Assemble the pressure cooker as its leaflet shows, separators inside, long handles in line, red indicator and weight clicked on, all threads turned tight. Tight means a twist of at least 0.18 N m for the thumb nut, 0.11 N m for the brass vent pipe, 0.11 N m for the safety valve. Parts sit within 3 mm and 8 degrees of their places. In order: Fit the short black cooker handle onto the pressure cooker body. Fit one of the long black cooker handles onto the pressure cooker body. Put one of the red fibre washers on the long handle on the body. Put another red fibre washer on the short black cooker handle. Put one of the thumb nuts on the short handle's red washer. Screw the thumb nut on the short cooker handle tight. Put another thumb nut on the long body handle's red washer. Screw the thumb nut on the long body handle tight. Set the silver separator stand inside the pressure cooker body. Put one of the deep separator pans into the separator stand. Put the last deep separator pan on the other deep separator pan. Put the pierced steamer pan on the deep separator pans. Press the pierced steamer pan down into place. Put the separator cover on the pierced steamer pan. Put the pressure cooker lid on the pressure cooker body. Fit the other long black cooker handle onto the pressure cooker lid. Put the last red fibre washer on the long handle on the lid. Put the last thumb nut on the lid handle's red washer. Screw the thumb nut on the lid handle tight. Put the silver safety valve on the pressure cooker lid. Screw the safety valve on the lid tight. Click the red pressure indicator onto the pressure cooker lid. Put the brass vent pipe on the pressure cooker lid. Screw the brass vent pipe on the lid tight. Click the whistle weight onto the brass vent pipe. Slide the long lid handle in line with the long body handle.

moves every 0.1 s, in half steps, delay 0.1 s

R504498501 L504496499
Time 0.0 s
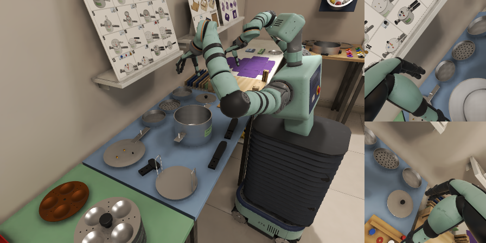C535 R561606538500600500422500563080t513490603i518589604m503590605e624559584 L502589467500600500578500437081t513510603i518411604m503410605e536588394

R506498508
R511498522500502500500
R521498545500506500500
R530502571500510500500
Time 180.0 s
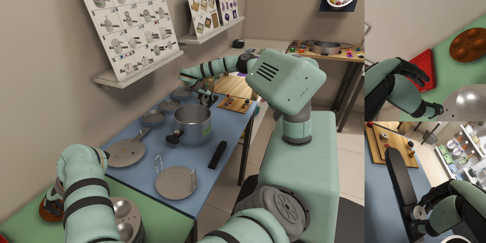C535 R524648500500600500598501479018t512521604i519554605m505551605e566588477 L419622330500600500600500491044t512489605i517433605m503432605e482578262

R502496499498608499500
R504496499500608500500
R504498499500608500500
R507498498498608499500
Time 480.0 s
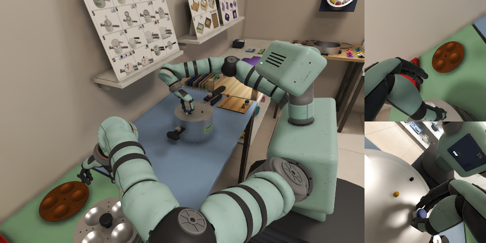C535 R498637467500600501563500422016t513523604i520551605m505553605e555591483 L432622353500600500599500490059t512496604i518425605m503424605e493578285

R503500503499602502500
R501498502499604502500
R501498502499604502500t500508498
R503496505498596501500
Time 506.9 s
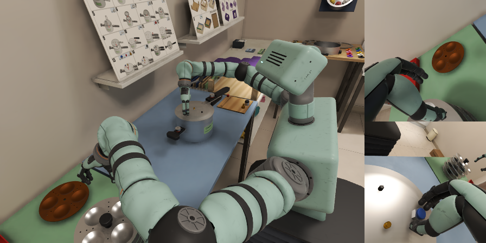C535 R497637468500600500483500401025t513520605i520558606m506558605e570602496 L432622353500600500599500490059t512496604i518425605m503424605e493577285

Rt500505500i500494500m500495500
Rt500499500i500494500m500495500
Rt500499500i500494500m500495500
Ri500499500m500495500
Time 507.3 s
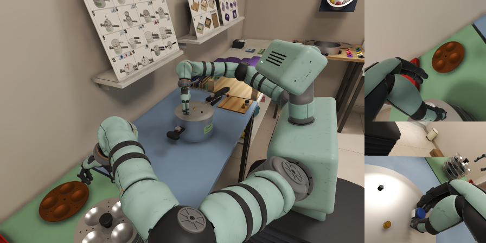C535 R497637468500600500483500401019t513520605i520552606m506553606e570602496 L432622353500600500599500490059t512496604i518425605m503424605e493577285

Rt500509498i499496499m500498499
Rt502522493i498491496m499493496
Rt503531488i498486494m499489494
Rt502524492i498488496m499491496
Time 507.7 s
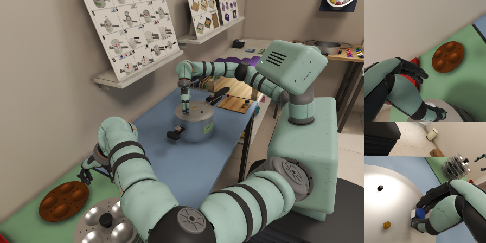C535 R497637468500600500483500401015t512524604i521552605m505552605e570602496 L432622353500600500599500490059t512496604i518425605m503424605e493577285

Ri498488496m500491496
Rt503522492
Rt504522492
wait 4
R506496502
hold
Rt505523491i497486495m499489495
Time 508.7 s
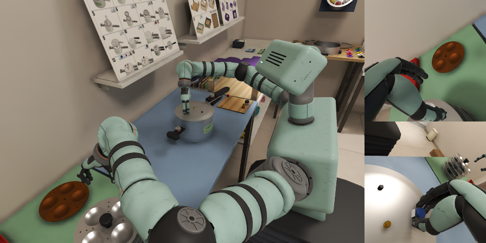C535 R497637468500600500483500401015t512524604i521552606m506552605e570602497 L432622352500600500599500490059t512496604i518425605m503424605e493577285

Rt505522492i497487495m499490495
Rt505523491i497486494m499489495
Rt506528489i497483494m499487494
Rt506530486i497482492m499486493
R504498501500502500500
R504498501500510500500
R504500501502526501500t503527489i498484494m499487494
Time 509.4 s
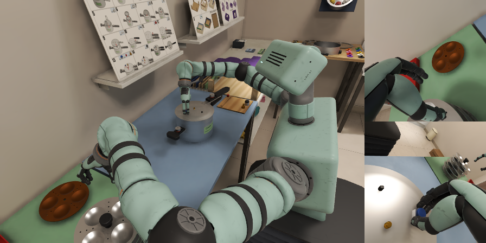C535 R497637468500600499480500402014t516526604i519551605m505552605e571603497 L432622353500600500599500490059t512496604i518425605m503424605e493577285

R504500501502560501500t501528487i498483493m499485493
R504500501500584500500
R503498503498560501500t502529487i497485494
Rt506529487i496487494m500483491
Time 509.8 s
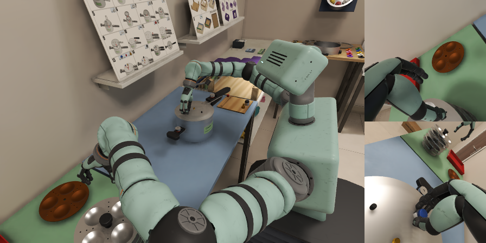C535 R498637468500600500439500421013t510526604i521548605m504554606e581604501 L432621352500600500599500490059t512496604i518425605m503424605e493577285

R501498502500506500500
R502498501
R502498501500500500500
hold
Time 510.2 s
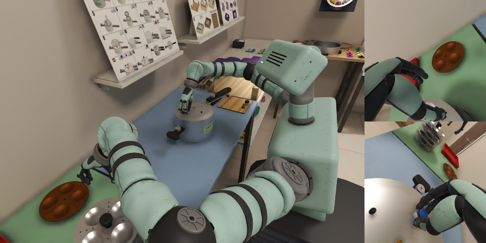C535 R498638468500600500437500422013t510526604i519550605m502553605e581604501 L432622353500600500599500490059t512496604i518425605m503424605e493577285

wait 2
R502496501t506522492i498489496m502486494
Rt502508498i499496499m501495498
Rt500499500i500501500m500501500
R504496501t500499500i500501500m500501500
Rt500499500i500502500m500502500
Rt501498500i500502500m500502500
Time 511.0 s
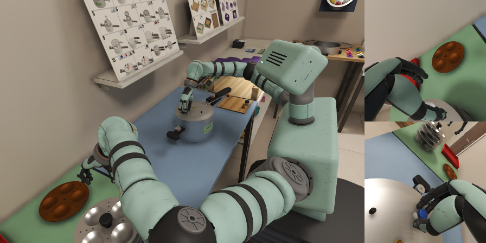C535 R498637468500600500437500422017t510524604i520552605m502556606e581604501 L432622353500600500599500490059t512496604i518425605m503424605e493577285

Rt501494500i500507500m500505500
Rt502492500i500511499m501509499
Ri500511499m503507499
Ri500506500m503503500
